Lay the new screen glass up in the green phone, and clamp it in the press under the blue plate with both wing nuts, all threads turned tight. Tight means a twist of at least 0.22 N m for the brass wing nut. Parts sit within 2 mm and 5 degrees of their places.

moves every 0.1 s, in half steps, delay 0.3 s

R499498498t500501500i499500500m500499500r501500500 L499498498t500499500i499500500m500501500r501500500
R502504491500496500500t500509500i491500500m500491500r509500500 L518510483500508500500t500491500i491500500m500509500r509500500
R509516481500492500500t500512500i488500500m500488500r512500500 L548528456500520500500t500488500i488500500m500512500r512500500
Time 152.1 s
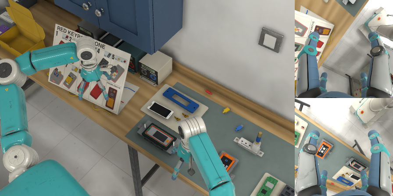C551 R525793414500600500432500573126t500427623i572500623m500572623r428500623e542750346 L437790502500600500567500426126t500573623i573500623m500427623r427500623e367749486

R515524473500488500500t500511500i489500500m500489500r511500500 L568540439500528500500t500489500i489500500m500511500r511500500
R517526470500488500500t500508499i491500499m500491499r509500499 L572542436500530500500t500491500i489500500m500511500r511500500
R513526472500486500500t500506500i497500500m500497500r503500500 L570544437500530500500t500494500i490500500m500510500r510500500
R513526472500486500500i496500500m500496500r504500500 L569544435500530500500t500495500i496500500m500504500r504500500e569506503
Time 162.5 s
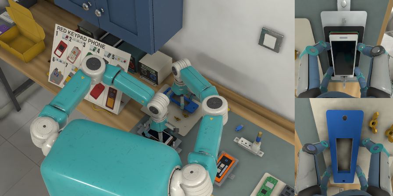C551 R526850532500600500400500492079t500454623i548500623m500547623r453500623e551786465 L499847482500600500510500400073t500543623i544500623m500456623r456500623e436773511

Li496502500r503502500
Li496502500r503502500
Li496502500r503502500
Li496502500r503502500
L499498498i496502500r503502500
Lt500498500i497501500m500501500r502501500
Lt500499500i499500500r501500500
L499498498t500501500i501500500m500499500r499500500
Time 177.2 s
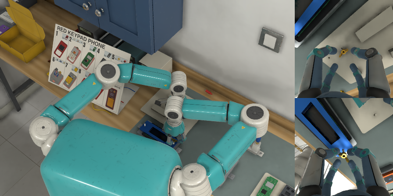C551 R515838469500600500586500449031t500479623i518500622m500523624r481500622e582775446 L520845506501600500416501554045t500530623i529500623m500471623r471500623e451771501

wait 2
Lt500492500i492500500m500509500r508500500
Lt500488500i489500500m500512500r512500500
Lt500488500i488500500m500512500r512500500
Lt500498499i497500499m500503499r503500499
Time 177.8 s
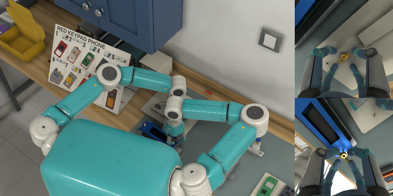C551 R515838469500600500586500449031t500479623i518500622m500523624r481500622e582775446 L520850506501600500416501555045t500530623i529500623m500471623r471500623e451773501

Lm500503498
hold
hold
Lm500501499
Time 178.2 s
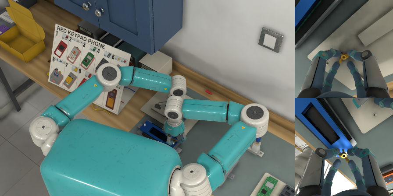C551 R515838469500600500586500449031t500479623i518500622m500523624r481500622e582775446 L520850506501600500416501555031t500521624i519500623m500477625r481500623e451773501

hold
hold
L499470498t500498500
L498440499
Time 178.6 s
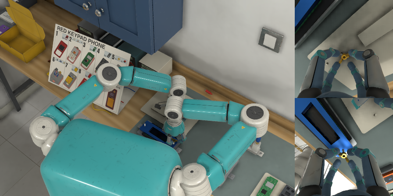C551 R515838469500600500586500449031t500479623i518500622m500523624r481500622e582775446 L520850506501600500416501555032t500523623i521500622m500478623r479500622e451773501

L488416503502504501500
L475406509501508502500
L452410515500510500500
L433424519500510500500
